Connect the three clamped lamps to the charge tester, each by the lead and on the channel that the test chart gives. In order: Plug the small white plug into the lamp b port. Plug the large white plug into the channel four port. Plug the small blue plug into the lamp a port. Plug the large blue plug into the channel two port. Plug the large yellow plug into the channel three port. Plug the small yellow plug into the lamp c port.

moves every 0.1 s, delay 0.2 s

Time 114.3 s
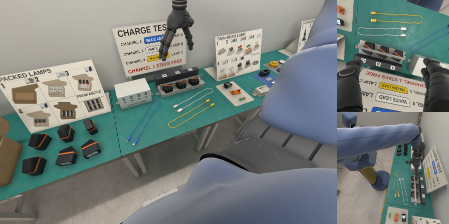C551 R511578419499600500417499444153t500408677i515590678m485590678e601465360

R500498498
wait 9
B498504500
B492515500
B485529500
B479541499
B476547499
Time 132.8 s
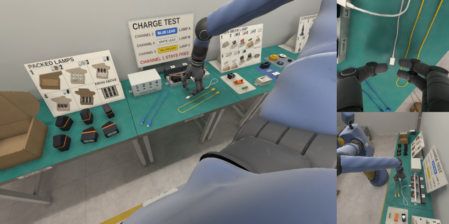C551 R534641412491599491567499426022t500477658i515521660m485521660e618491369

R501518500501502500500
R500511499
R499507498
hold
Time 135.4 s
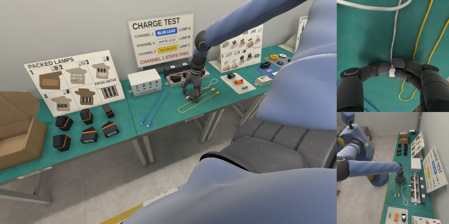C551 R535653412490599492564500423006t500483659i515506659m485515660e616498374

R500493499m500495498
R499488498500501500500t500505497
R499483498500504500500t500505497i500496498m500495498
R497476498500512500500t500506497
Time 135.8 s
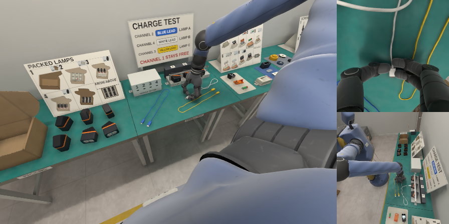C551 R535652412490599492564500423005t500483659i515506660m485515660e617498373

R494470496500522500500
R487470493501529501500
R480474490501532501500
R473481489500533500500
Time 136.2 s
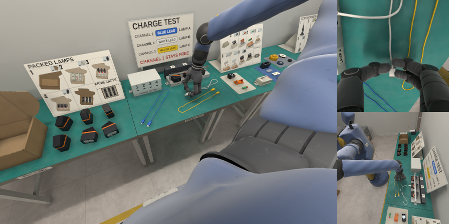C551 R534643412488599494550501413005t500483659i515506660m485515660e621496369

R468487487500533500500
R466492486500533501500
R466495487501533501500
R467498487501533501500
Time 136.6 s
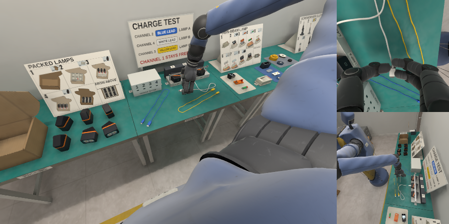C551 R523635408487599501505502400005t500484659i515506660m485515660e620494369

R465501488501532501500
R465503489501532501500
R465505490501533501500
R466507492501533501500
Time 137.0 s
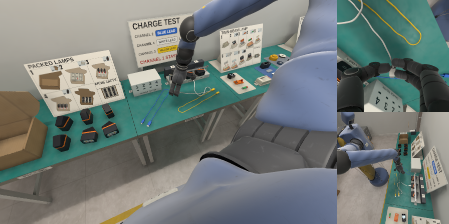C551 R509635403488599509459503409005t500484659i515506660m485515660e608490375

R467510496501532501500e452501520
R472510501501529501500e457504517
R480509506501524501500e467506513
R489505507501516500500e482504508
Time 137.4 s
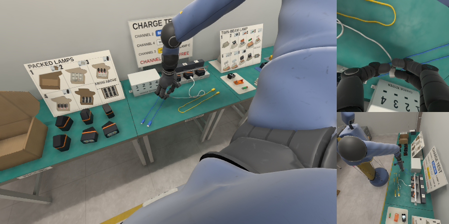C551 R495638401493599515422504438005t500484659i515506660m485515660e586487383

R496501503
hold
R500498499500500501500
hold
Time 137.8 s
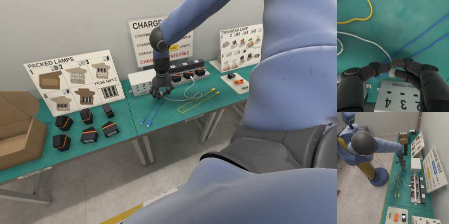C551 R490641403497599517409504459004t500484659i515506660m485515660e576487386

hold
R496495509500501501500
R492493519499502501500
R490496526498503502500
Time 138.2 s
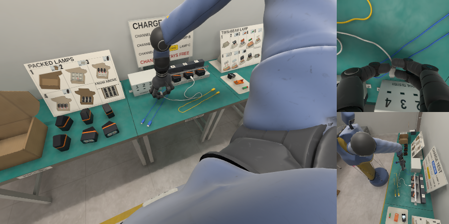C551 R489641403496599517409503459004t500484659i515506660m485515660e576488386

R490502525498503503500
R492503520499503504500
R494501513499503503500
R497498505
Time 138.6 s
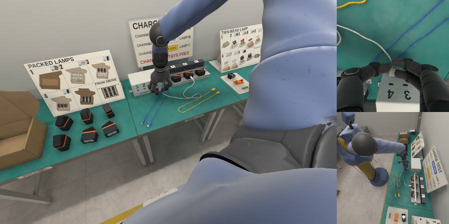C551 R486640413494599514407500463004t500484659i515506659m485515660e576489387

R499498501
hold
hold
hold
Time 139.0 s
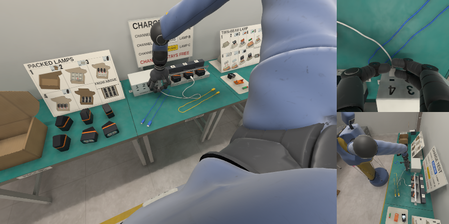C551 R484641417492599513406497465004t500484659i515506659m485515660e577491388

R499498501499500502500
R498497504498500504500
R498497505
R498498503
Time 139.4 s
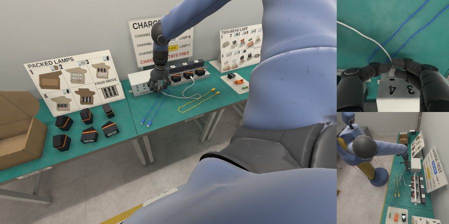C551 R484641417490599512406495465004t500484659i515506659m485515660e578491388

R497499501
R498499501
hold
hold
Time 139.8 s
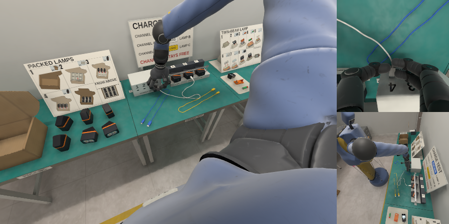C551 R483641419488599511407493465004t500484659i515506660m485515660e579492388

hold
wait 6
R500498500
R499498502
R498498505
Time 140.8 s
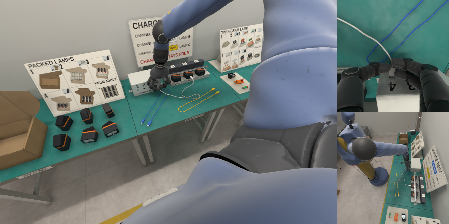C551 R483641419488599512407493465004t500484659i515506660m485515660e579492388

R497498506
R497497507
R496497509
R495497510
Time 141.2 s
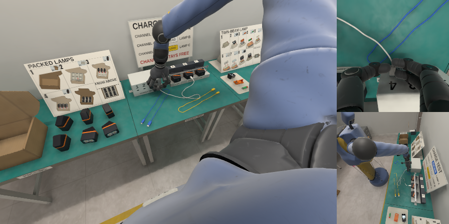C551 R483640421489599511407493465004t500484659i515506660m485515661e579492389

hold
hold
R499498502
R500499499
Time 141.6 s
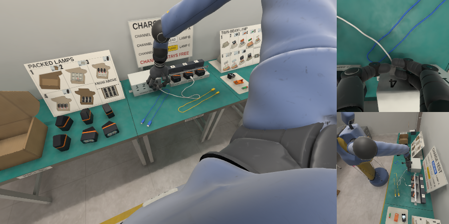C551 R482640422489599511407493465004t500484658i515506660m485515661e578492389

R500499498
hold
hold
Rt500504498i500498499
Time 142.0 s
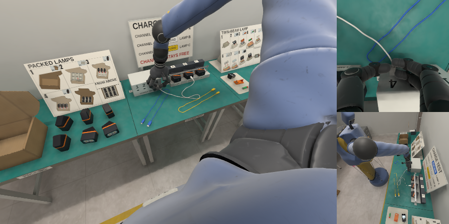C551 R483640422488599511407493465004t500484659i515506660m485515661e578492388

Rt500500499i500505500m500500499
Rt500495500i500513500m500505499
Rt500493500i500515500m500506499
Rm500506500
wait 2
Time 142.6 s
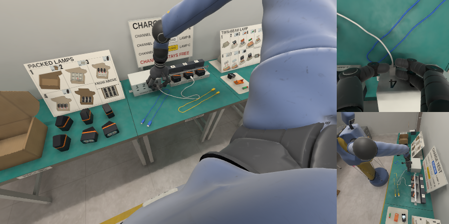C551 R482640422488599511407493465015t500480658i515516660m485518660e578492388

hold
R500494498
R501486496
R503476491
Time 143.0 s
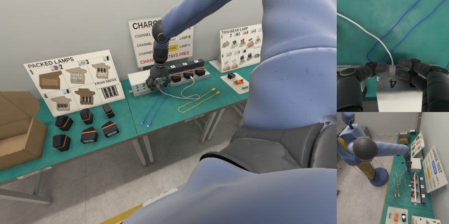C551 R483640421488599511407493465023t500477658i515522660m485522660e578492388

R505468486
R506465481e518487488
R507465477e519488487
R509468474e520488486
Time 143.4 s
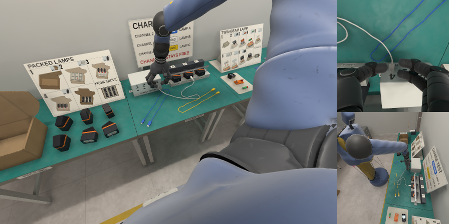C551 R484630418488599512407493465023t500477658i515522660m485522660e583488385

R510471471e519489486
R509474471e518490487
R508478473e515493489
R506485480
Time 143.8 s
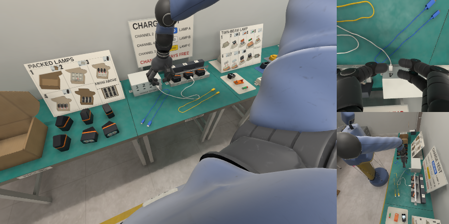C551 R488618407488599512407493465023t500477658i515522660m485522660e591482378

R503492490
hold
R499499499
hold
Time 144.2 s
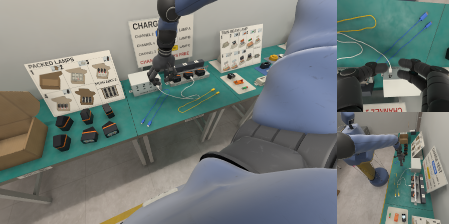C551 R490613401488599512407493465023t500477658i515522660m485522660e596479375

hold
hold
R500498498
hold
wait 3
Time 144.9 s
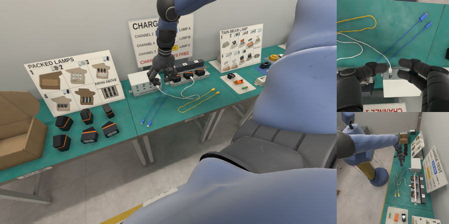C551 R490613400488599511407493465023t500477658i515522660m485522660e596479374

R500498498e502505499
Re503507498
Re504509496
Re504510495
Re505512494
Re505514494
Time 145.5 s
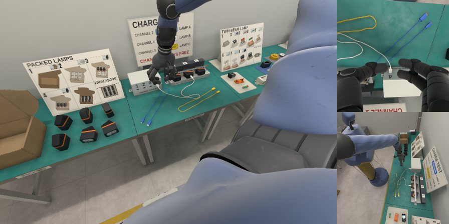C551 R490610400488599511407493465023t500477658i515522660m485522660e597478373

R500498499e505515494
Re505514493
R499498499e504514493
Re504515493
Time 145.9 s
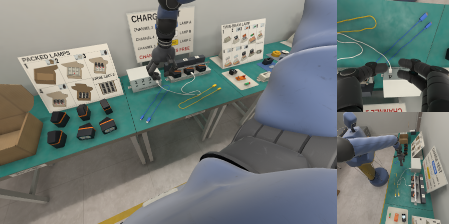C551 R490603400488599511407493465023t500477658i515522660m485522660e599475370

Re504516493
R500499499e503515494
Re503512495
Re502510497
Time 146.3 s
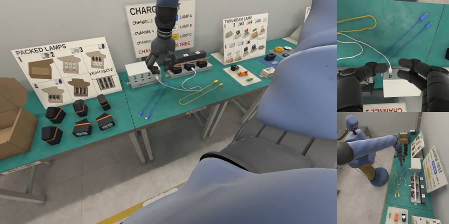C551 R490594400488599511407493465023t500477658i515522660m485522660e600471367

Re501508499
R499500499
Re501505501
R500499499
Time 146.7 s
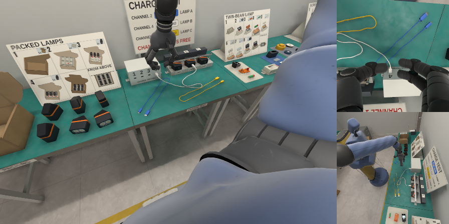C551 R490588400488599511407493465023t500477658i515522660m485522660e601469365

hold
hold
hold
R495503492500492499500
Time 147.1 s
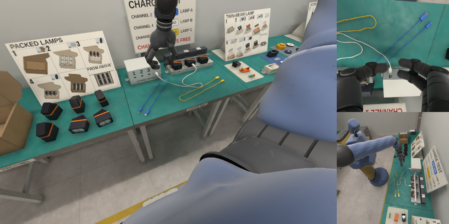C551 R490588401488599511407493465023t500477658i515522660m485522660e601469365

R490507485500484499500
R488509482500475499500
R488508483500469500500
R489508483500467500500
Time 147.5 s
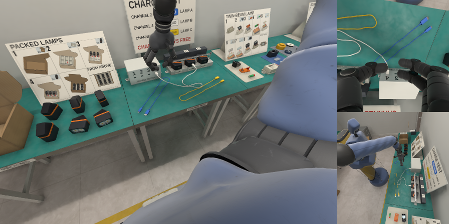C551 R488589398488599510411494455023t500477658i515522660m485522660e599469365

R489508483500466500500
R488508483500466499500e491503507
R488508483501466499500
R488508483501466500500
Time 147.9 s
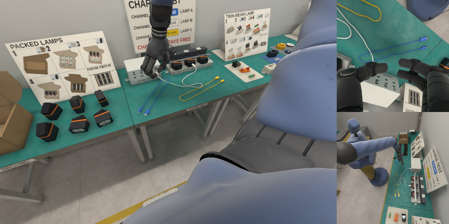C551 R484594391486599504440495420023t500477658i515522660m485522660e596468367

R488508482500466500500
R489508483500467500500
R488508483501466500500e488509512
R488508483501466500500e491516517
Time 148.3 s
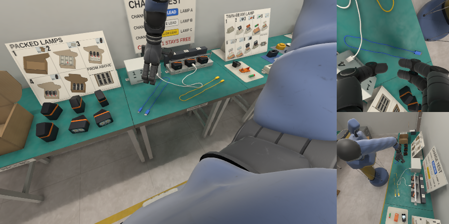C551 R479597384486599498486496401023t500477658i515522660m485522660e589467368

R489509484500466500500e487511514
R488509483500466501500e485510513
R488508483501467501500e486514515
R488508483501467501500e483509512
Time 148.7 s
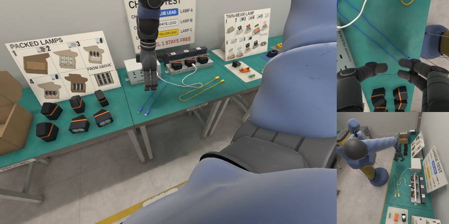C551 R474602378489599493535497406023t500477658i515522660m485522660e583469373

R488508483501467501500e482511512
R488508482501466501500e481514513
R489509483501467501500e480510511
R489509484500473501500e477503506
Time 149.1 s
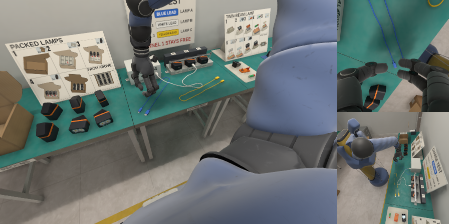C551 R469606371492599490575499434023t500477658i515522660m485522660e575473378

R489508484500480500500e479500504
R493504490500489500500
hold
hold
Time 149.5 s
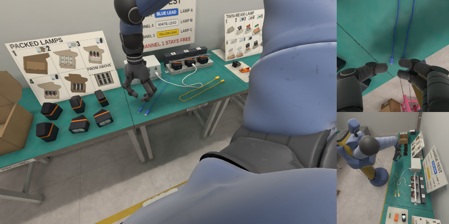C551 R465610364496599489595500469023t500477658i515522660m485522660e565474381

R501499498500500501500
R500499498
hold
hold
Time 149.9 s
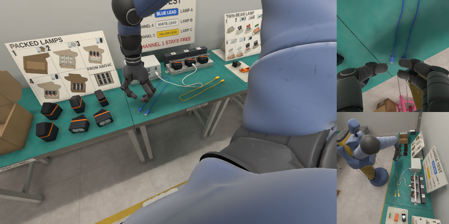C551 R464610364496599488596500472023t500477658i515522660m485522660e565474381

hold
R500499499
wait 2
R499511500
R499523501500501499500
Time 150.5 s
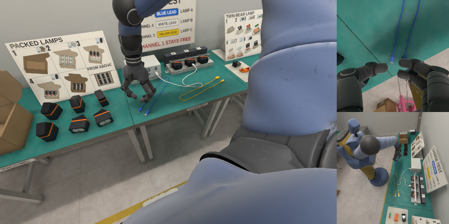C551 R464610364496599488596501472023t500477658i515522660m485522660e565474381

R500529501500502499500
R500527500500502500500
R500523499500502500500e494518512
R500519499501502500500
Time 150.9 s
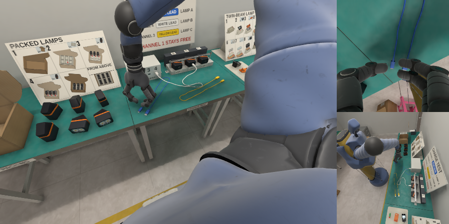C551 R464620364497599488596500470023t500477658i515522660m485522660e561477384

R500513499
R500508498
hold
Ri500500501
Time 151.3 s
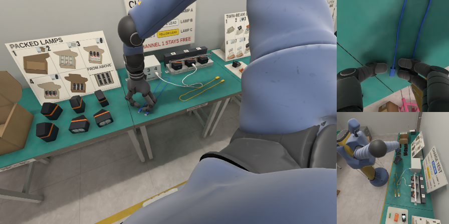C551 R464628364497599488595499469022t500477658i515522659m485521659e558483387

hold
Rm500501502
Rt500505500i500497501m500498501
Ri500496501m500497501
Rt500505500i500496501m500496501
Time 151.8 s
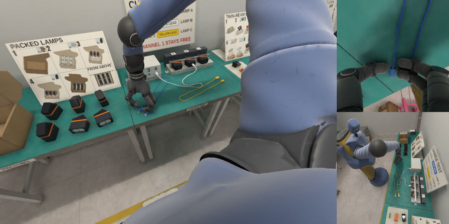C551 R464628365497599488595499469022t500477658i515521659m485521659e557483388

Rt500503500i500496501m500497501
Rt500503500i500496501m500496501
Rt500503500i500496501m500496501
Rt500503500i500496501m500496501
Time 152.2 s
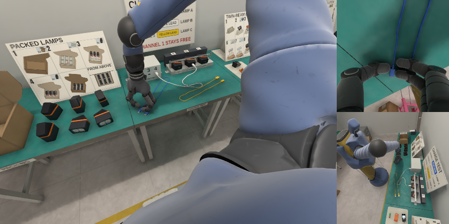C551 R464628365497599489595499468012t500483659i515517659m485516659e557483388

Rt500504500i500496501m500496500
Rt500504500i500496501m500500501
Rt500499500i500496501
Ri500496501
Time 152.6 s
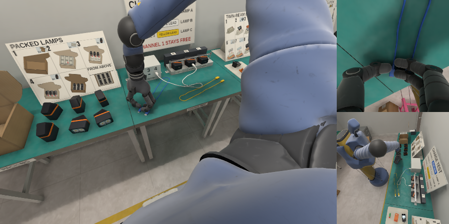C551 R464628365497599489595499468005t500486659i515512659m485513660e557483388

Ri500496501
Ri500496501
Ri500496501
Ri500496501
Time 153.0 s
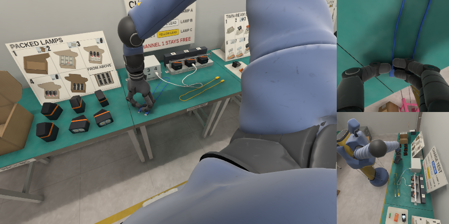C551 R464628365497599489595499468004t500484659i515508659m485513660e557483388

Rt500502499i500501500m500499499
Rt500504498i500500499m500497498
Rt500506497i500498499m500496498
Ri500497499m500495498
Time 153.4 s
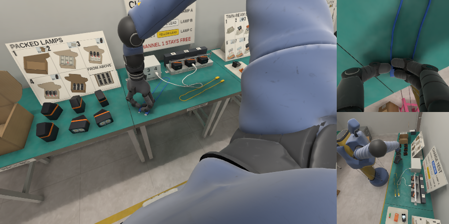C551 R464628365497599489595499468003t500484659i515506659m485514660e557483388

hold
R499499499
R499496499
R500491500
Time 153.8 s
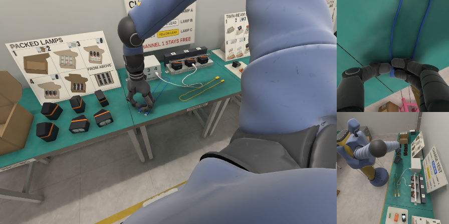C551 R464628365497599489595499469002t500485659i515506659m485514660e557483388

R502486500500503500500i500498499
R505482502500507500500t500503498i500499499m500497499
R512478507500517501500t500503499i500499500e534501495
R520476512500528501500e548503493
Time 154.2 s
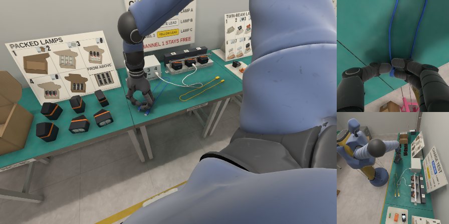C551 R465624365496599489594499466002t500485659i515506659m485513660e559481386

R529478517500533501500e555507491
R533481521500534500500t500504498i500498499e557509489
R534485523500533500500i500497499m500496499e556513489
R535489524501534500500t500505497i500497498m500496498e553515488
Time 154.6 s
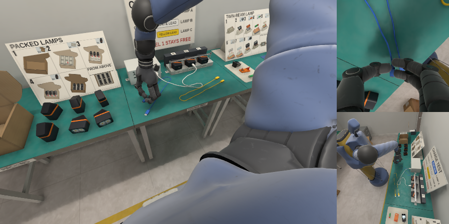C551 R474615371490599491574501432002t500485659i515506660m485513660e577481383

R536492524501534500500m500495498e550517488
R536493524501533500500t500506497i500496498e546518487
R536495525501533499500e542519488
R536496525501534499500e539521488
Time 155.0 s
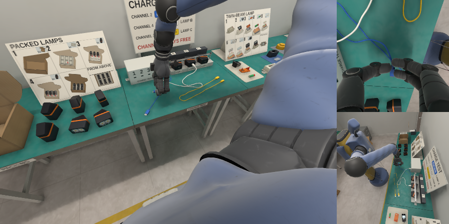C551 R489611382486599497533501406002t500485659i515506660m485513660e600487378

R535498525501534499500
R535499526502534499500m500494497
R535501527502533499500
R534501528502533499500e525522492
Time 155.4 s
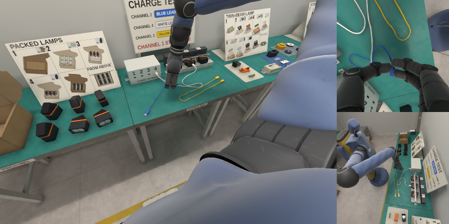C551 R504610393486599504484501401001t500486660i515505660m485513661e617495372

R533503528502533499500e520517493
R532505529502534499500e512502491
R528507529502534498500
R522508527502533498500
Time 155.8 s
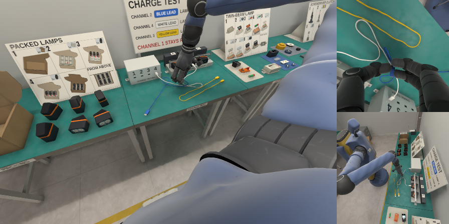C551 R518612405489599511440502420001t500486660i515505660m485513661e628504368

R513507523502528499500
R505505517502520499500
R501502510501511499500
R499500503501504499500
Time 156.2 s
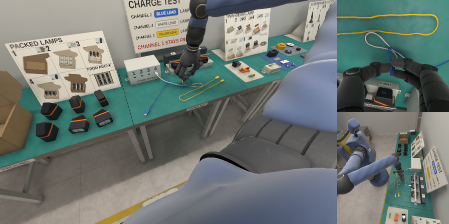C551 R526615416496599515412504453001t500486660i515505659m485513661e628502367

Rm500495498
R500498498t500504497i500499499m500496498
Rt500503498i500499500m500496499
hold
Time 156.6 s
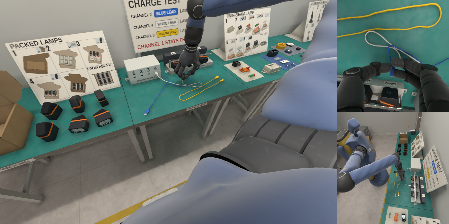C551 R526616418498599516409505459001t500486660i515505659m485513661e625500369

R498497503
R495494510500501500500t500504498
R493493515500501499500
R492496517501502499500
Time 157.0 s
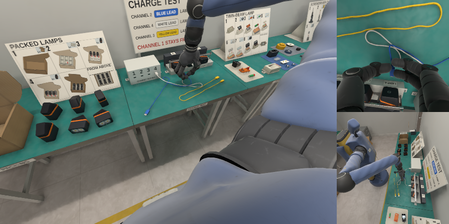C551 R526616419498599517409505459002t500485660i515506660m485513661e625500369

R492500518501502499500
R493502518501502499500
R493502516501502499500
R493500513
